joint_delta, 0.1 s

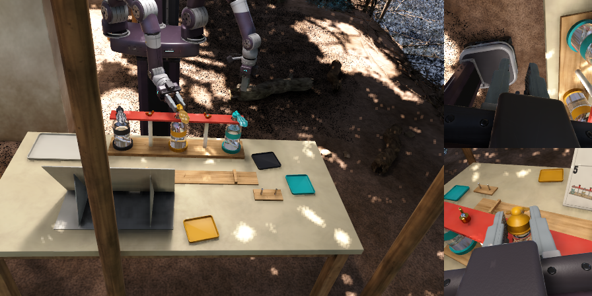R joints -40 37 58 77 11 -67 -2, 498 127 232, 84 48 -26, 50 -87 0, 31. L joints 43 4 59 80 0 36 26, 324 434 248, 1 0 -100, 94 -35 1, 24. Torso joints 789. Base. Camera 1816 131 1071, -77 12 -62, 7 99 10

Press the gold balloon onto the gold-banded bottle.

R502509501492496492504469 B500500500
